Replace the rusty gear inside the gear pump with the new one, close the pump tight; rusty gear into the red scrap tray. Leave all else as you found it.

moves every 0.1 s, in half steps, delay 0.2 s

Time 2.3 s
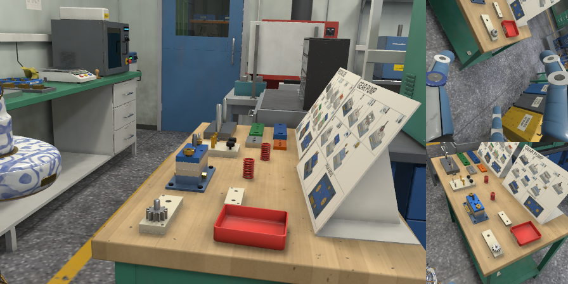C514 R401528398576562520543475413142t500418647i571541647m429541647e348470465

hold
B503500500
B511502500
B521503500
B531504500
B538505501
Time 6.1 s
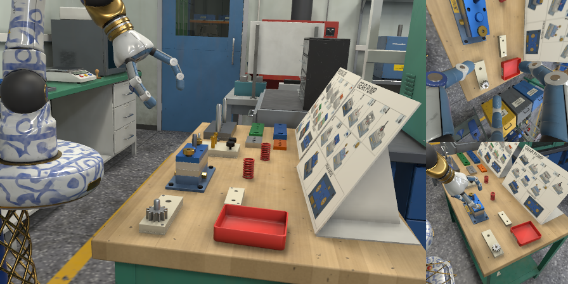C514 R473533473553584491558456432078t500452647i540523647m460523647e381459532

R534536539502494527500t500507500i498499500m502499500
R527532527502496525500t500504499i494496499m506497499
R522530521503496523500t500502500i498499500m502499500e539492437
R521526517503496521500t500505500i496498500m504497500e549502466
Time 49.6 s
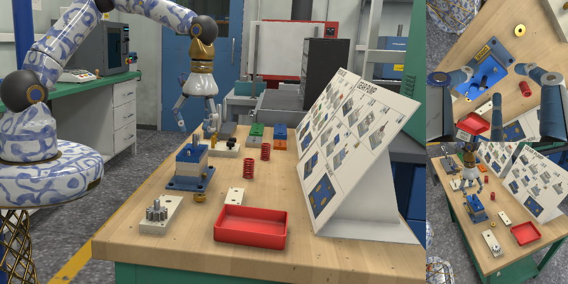C514 R493560513500600500599500510066t500459647i535521646m465520647e421476545

R500508447498534500500t500489500i510505500m490506500
R499508469498520500500i509505500
R499502487500508500500
hold
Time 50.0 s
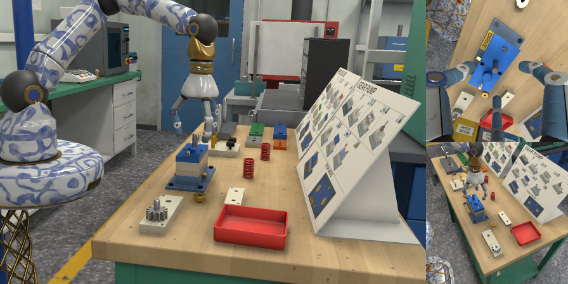C514 R493560501500600500599500485086t500449647i544525647m456525647e426478543

Ri501501500
hold
hold
R500516500
R502534500
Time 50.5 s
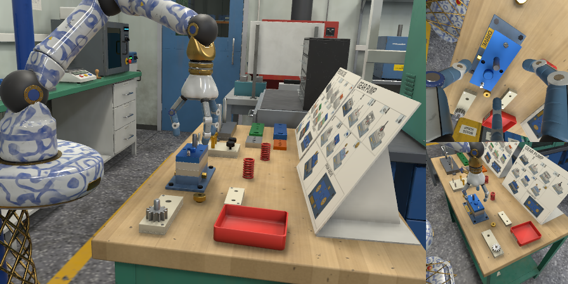C514 R493560500500600500599500484093t500445647i547527647m453528647e427478542

R500540500
R500534500
R500532502
R500530500
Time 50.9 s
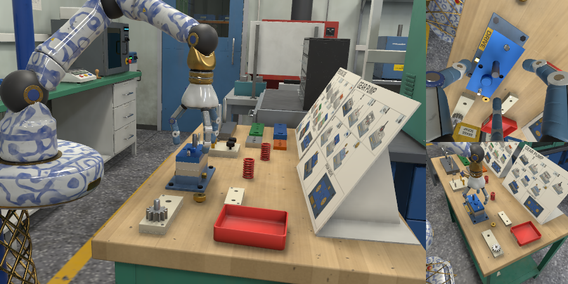C514 R493566500500600501599500484093t500445647i547527647m453528647e429480543

R500520500
hold
hold
Rt500503500i498499500m502499500
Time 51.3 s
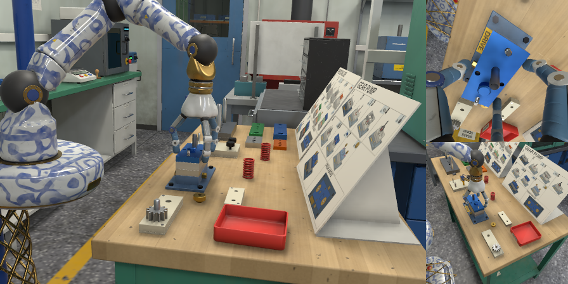C514 R493572501500600501599500484093t500445647i547527647m453528647e430482544

Rt500508500i493496500m507496500
Rt500512500i490494500m510494500
Rt500512500i490494500m510494500
Rt500499500i490494500m510494500
Rt500502500i499498500m501498500
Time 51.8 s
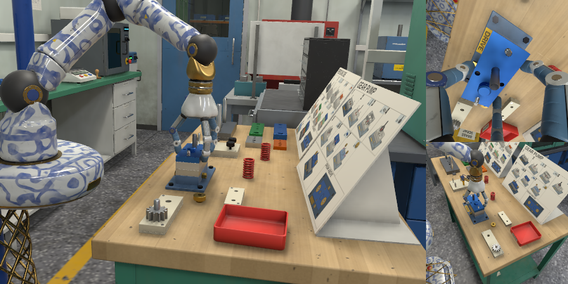C514 R493571501500600500599500484080t500452647i542524647m458524647e430482544

Rt500507499i496496499m504495499
R498500500t500514498i492493498m508493498
Rt500515497i490491497m510491497
Rt500516497i489490497m511489497
Rt500515497i491489497m509489497
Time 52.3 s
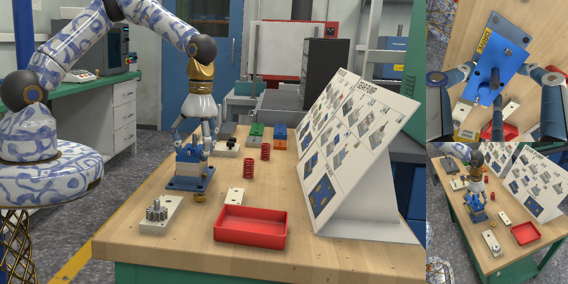C514 R493571501500600500599500484072t500453647i536522647m464523647e430482544

Rt500514498i493489498m507489498
Rm507488498
R500498500
R500490500i494488498m506488498
R500480498
R502470499
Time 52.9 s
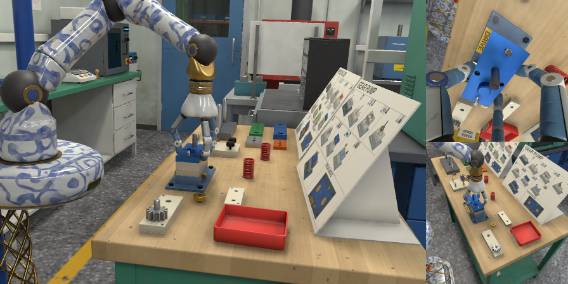C514 R493571501500600500599500484068t500453647i533522646m467522646e430482544

R502462500i495488498m505488498
R500456500
R500450500t500516497i496489498m504488498
R500450500
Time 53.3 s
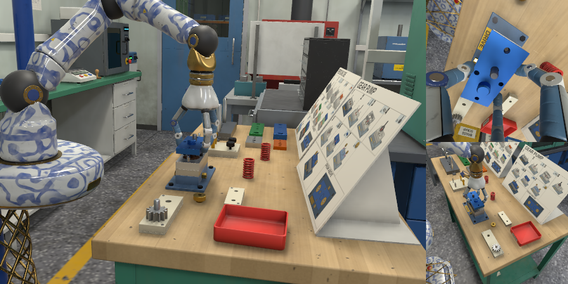C514 R494565500500600500599500484068t500452647i533521646m466521646e429481543

R500456500
R500472500i497489498m503489498
hold
hold
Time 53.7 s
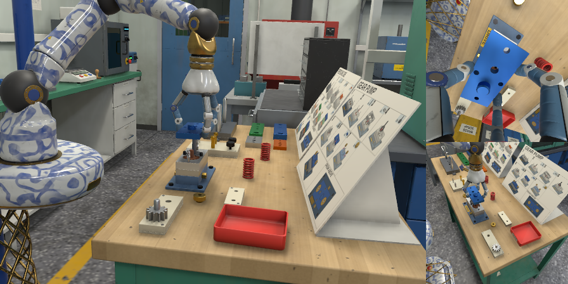C514 R494556501500600500599500484068t500452647i533520646m466520646e426478542

hold
R500498500
R503494503500498500500
R519480517500494500500
R539468538500490502500
R560472559500486502500
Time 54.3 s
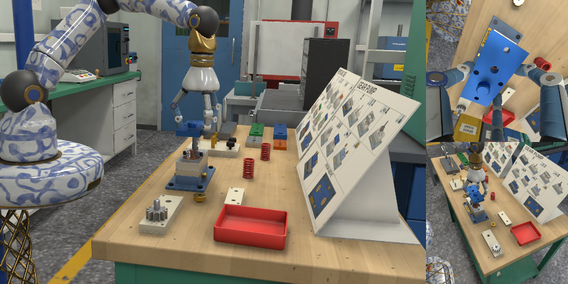C514 R494555501500600500599500484069t500452647i533520646m466520646e426477542

R576488573500484500500
R579512578500482500500
R577534577502482500500
R568562569502482500500
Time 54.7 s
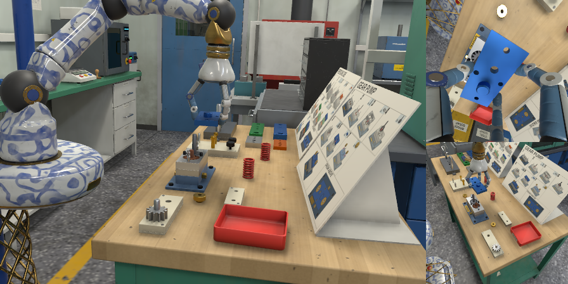C514 R505550512499600500600501493069t500452647i533520646m466520646e431482543

R557582556502482500500
R542598540502482500500
R529606527500482498500e529548507
R513598513500484498500
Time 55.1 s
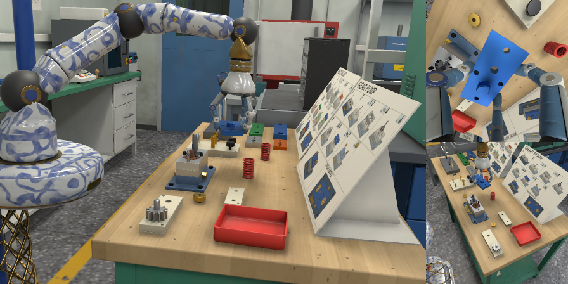C514 R519562526497600499600503507069t500452647i533520646m466520646e441495545

R505582505500488498500
R500558500
R500538500t500513499i498492499m504494499
R498516500t500504500i499497500m501497500
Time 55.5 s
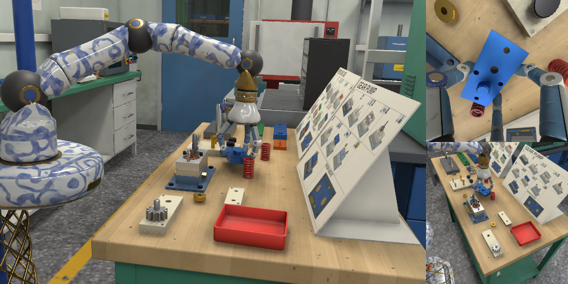C514 R523582530497600499598503518069t500452647i533520646m466520646e446504546

Rt500499500i501500500m499500500
Rt500499500i501501500m498500500
Rt500499500i502501500m497501500
Rt500498500i503501500m496501500
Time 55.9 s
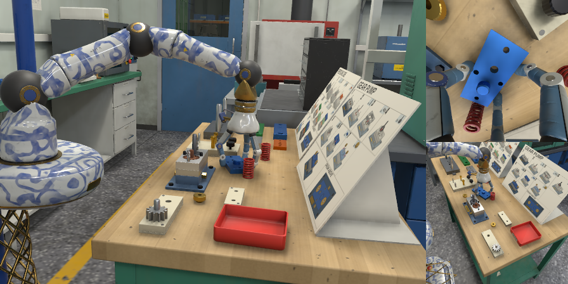C514 R523587530498600499598502518070t500450647i534520646m466521646e447506547

Rt500495499i508504500m492503500
Rt500493499i514507500m487506500
Rt500496500i514507500m486506500
Rt500501500i512505500m489505500
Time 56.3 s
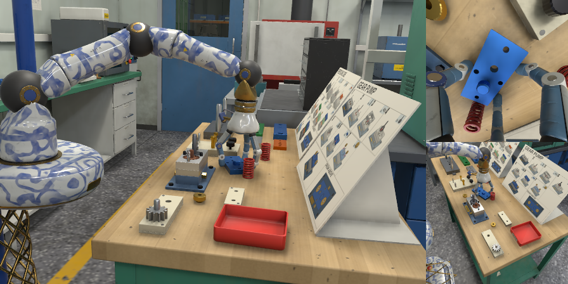C514 R523587530498600499598502518077t500447647i537522646m463523646e447506547

Rt500504500m493503499
Rm497502500
Ri501500500m502499500
Ri499500500m505498501
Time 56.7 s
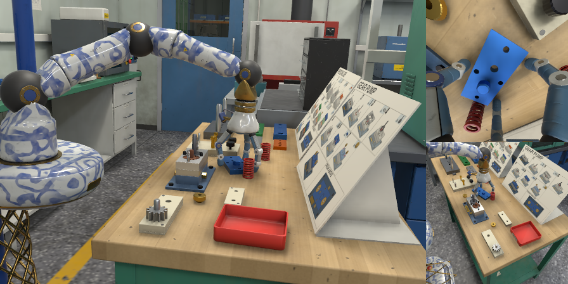C514 R523587530498600499598502518099t500445647i551529646m449529646e447506547

Ri498499500
Ri497499500m504498500
R500502500i496498500m504498500
R500498500i496498500
R500476500m503499500
R500452500i497499500m503498500
R497434497500504500500t500504500i496498500m503498500
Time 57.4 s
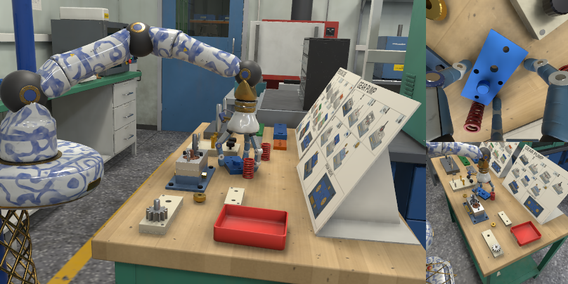C514 R523587530498600499598502518092t500446646i548527646m453527646e447506547

R492432492502508500500t500502500i496498500m504498500
R484434482500510500500t500507500i491495500m509495500
R473440473500512500500t500504500i496498500m504498500
R463450465500512500500t500505500i496497500m504497500
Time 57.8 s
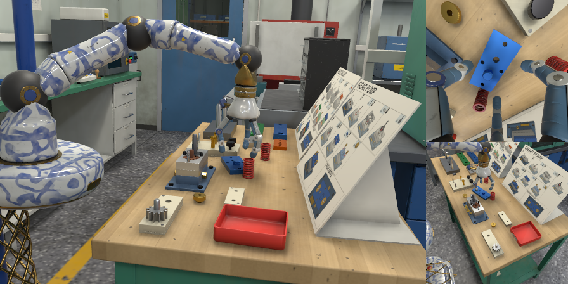C514 R522575530498600500599502516085t500449646i544525646m457525646e445500546

R458458460500512500500t500507500i496498500m504497500
R455464455500512500500t500510500
R453470454500512502500t500506500i494497500m506497500
R452476452500512502500t500505500i491495500
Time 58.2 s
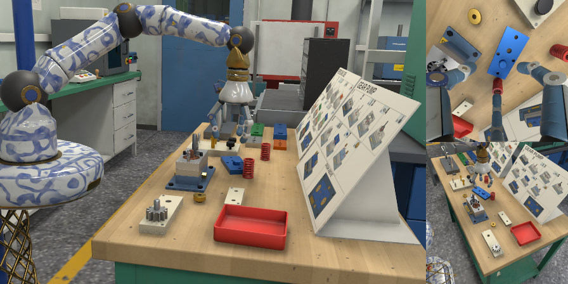C514 R515564523499600500600501507072t500455646i538522646m463521647e439492546

R450480451498512500500t500507500i490494500m506497500
R448484449498512500500t500511500i491494500m509495500
R448490449500512502500t500504499i497498499m505497499e472468487
R449496447500512502500t500501500i499500500m501499500
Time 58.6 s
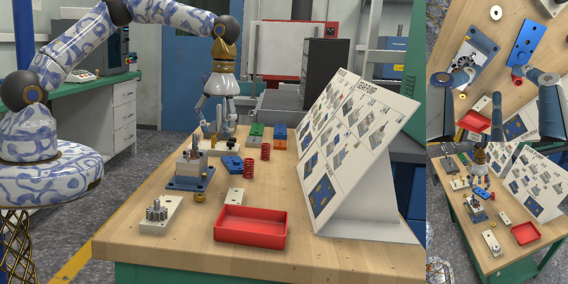C514 R505559512500600500600500498054t500464647i530517646m469518647e432484544

R448500449500512500500t500504500i496498500m503498500
R453510456498512500500t500511501i491495501m508495501
R461520462498510501500t500506500i496497500m505497500
R478516479500506502500t500504499i494497498m507496498
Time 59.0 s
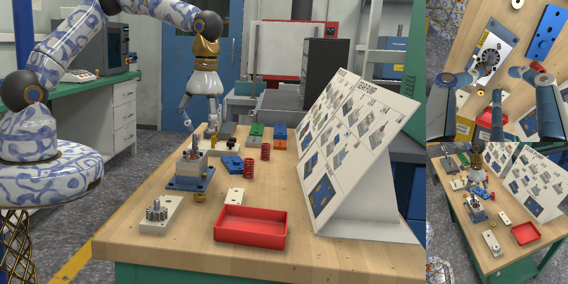C514 R495558502500600501599500489043t500470646i525515646m474515646e426478542

R492506490t500503500i498499500m502499500
Rt500501500i499499500m502499500
R500500500t500505498i494497498m506497498
Rt500502500i499499500m501499500
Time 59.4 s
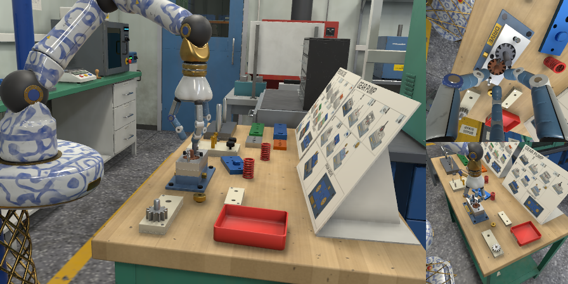C514 R489561496500600501599500484027t500479646i518511646m481511646e425477541

Rt500502499i498499499m502499499
R500510500t500505499i495497498m506497498
R500528500t500499500i500500501m500500501
R500540500498502500500t500502500i497498499m504498499
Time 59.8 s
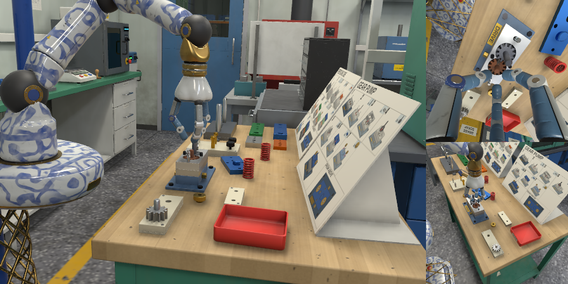C514 R489561496500600500599500484021t500482646i516509645m484509646e425477541

R500542500t500497502i503502502m497502502
R500532500
R498516500
Rt500499500
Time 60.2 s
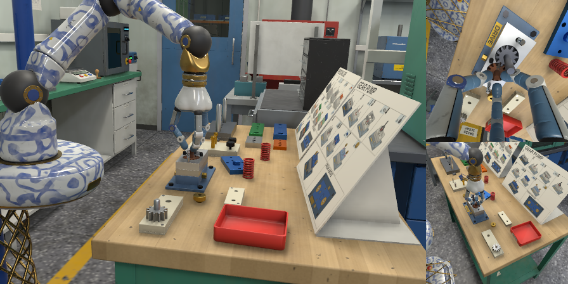C514 R490568496500600499599500484016t500483646i514508645m487508645e428479542

R500498500
Rt500505500i496498500m504497500
hold
Rt500505500i496497500m505497500
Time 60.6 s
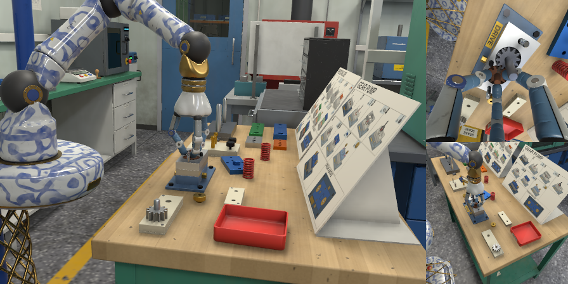C514 R489570496500600500599500484021t500481647i516509646m484509647e428480542

Rt500505500i496497500m505497500
Rt500505500i496497500m505498500
Rt500500499i496498500m501500500
Rt500503498i497498498m504498497
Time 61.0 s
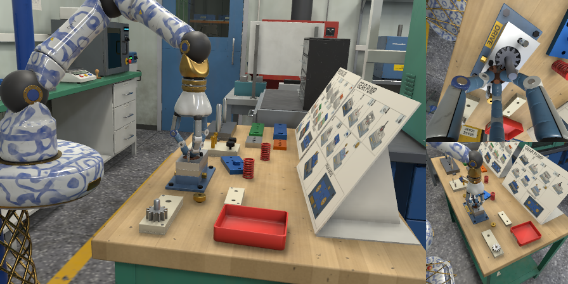C514 R490570496500600499599500484010t500487647i512507647m488506647e428480542

Rt500507496i493496495m509495494
Rt500509496i492495494m511494494
Rm510494495
Rt500507497m509494495
R500494500
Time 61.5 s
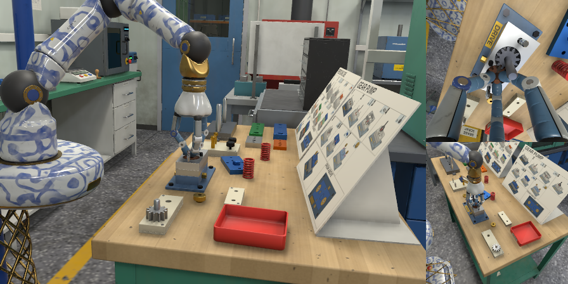C514 R490570496500600499599500484007t500489646i510506646m490506647e428480542

R500482500
R500472500
R500464500
R500458500
R500452500t500509496i490495495m511493494
